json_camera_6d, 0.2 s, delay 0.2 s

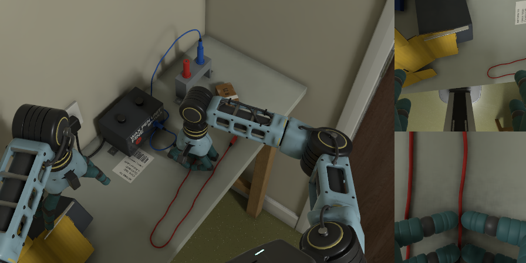R -12 89 1271, -5 67 74, -93 -31 22, 2, tips 19 -9 108, 19 9 108, -19 9 108, -19 -8 108. L -238 122 923, 0 58 82, 70 -58 41, 112, tips 19 66 131, 19 -66 131, -19 -66 131, -19 66 131. Base. Camera 1093, 0 -58 -82
{"right": {"position": [-0.012, 0.089, 1.271], "rotation": [-0.374, 0.671, -0.640, -0.926, -0.308, 0.219], "gripper": 0.002, "thumb": [0.019, -0.009, 0.108], "index": [0.019, 0.009, 0.108], "middle": [-0.019, 0.009, 0.108], "ring": [-0.019, -0.008, 0.108]}, "left": {"position": [-0.238, 0.122, 0.923], "rotation": [-0.710, -0.575, 0.407, 0.704, -0.579, 0.410], "gripper": 0.112, "thumb": [0.019, 0.066, 0.131], "index": [0.019, -0.066, 0.131], "middle": [-0.019, -0.066, 0.131], "ring": [-0.019, 0.066, 0.131]}, "base": [0.000, 0.000, 0.000]}

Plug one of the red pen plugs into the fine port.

{"right": {"position": [0.003, 0.055, 1.255], "rotation": [-0.587, 0.624, -0.516, -0.809, -0.480, 0.339], "gripper": 0.021, "thumb": [0.019, -0.019, 0.109], "index": [0.019, 0.018, 0.109], "middle": [-0.019, 0.021, 0.109], "ring": [-0.019, -0.018, 0.109]}, "left": {"position": [-0.238, 0.122, 0.922], "rotation": [-0.710, -0.575, 0.407, 0.704, -0.580, 0.410], "gripper": 0.112, "thumb": [0.019, 0.066, 0.131], "index": [0.019, -0.066, 0.131], "middle": [-0.019, -0.066, 0.131], "ring": [-0.019, 0.066, 0.131]}, "base": [0.000, 0.000, 0.000]}
